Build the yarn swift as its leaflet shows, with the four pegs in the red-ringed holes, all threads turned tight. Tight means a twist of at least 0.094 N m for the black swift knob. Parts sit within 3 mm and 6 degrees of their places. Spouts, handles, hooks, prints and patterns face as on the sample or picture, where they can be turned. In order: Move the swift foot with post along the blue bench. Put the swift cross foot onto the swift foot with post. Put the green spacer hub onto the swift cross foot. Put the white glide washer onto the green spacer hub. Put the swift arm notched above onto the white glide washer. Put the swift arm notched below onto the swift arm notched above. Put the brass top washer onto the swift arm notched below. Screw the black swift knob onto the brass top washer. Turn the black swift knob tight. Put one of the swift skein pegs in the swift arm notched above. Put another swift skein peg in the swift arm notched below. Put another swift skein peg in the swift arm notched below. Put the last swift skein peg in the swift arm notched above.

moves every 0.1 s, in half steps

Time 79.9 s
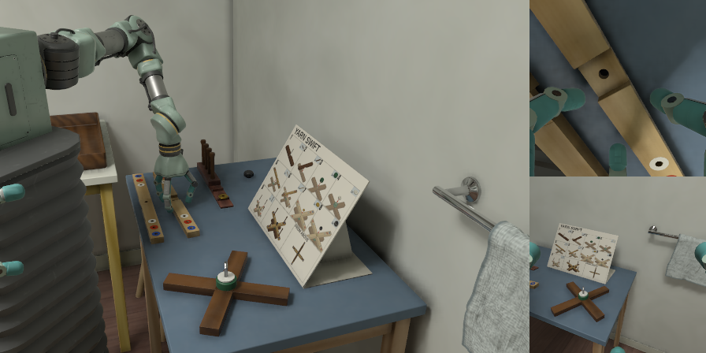C525 R418579392580507560553539425142t500418647i571541647m429541647e339634374 L440671573500600500592500539066t500541647i536479647m465480647e411561613

L498522499e531502490
Le515504494
L498502499
Lt500496500i496502500m504502500
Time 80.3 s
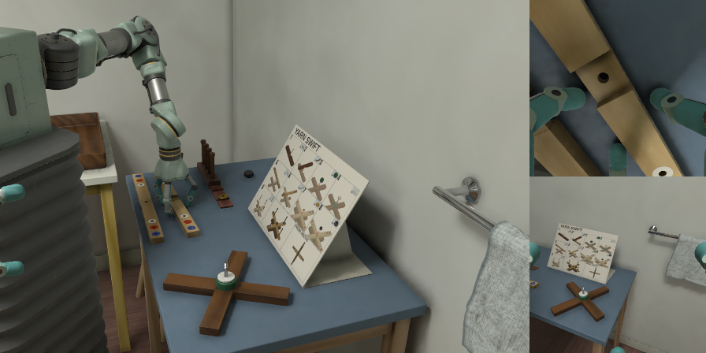C525 R418579392580507560553539425142t500418647i571541647m429541647e339634374 L440673573500600500592500539066t500541647i536480646m465480647e415561612

L498500500t500488500i490506500m511506500
Lt500488500
Lt500493500i489506500m505503500
Lt500502500i495502500m505503500
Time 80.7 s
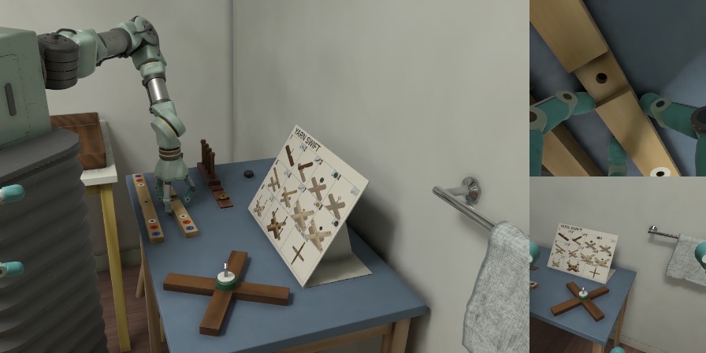C525 R418579392580507560553539425142t500418647i571541647m429541647e339634374 L440673573500600500592500539048t500531647i527484647m472484647e415561612

Lt500496499i497502499m505503498
Lt500488496i490506496m513508495
Lt500482494i482510492m519511491
Lt500482493i481511491m520513490
